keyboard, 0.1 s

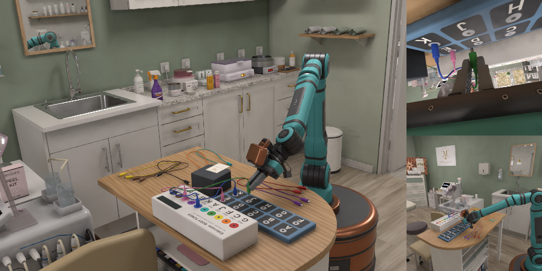R 136 661 1367, -71 58 -40, 49 0 -87, 12. Base. Camera 740, -2 32 95, 100 6 0

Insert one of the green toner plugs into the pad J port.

> f4 x12
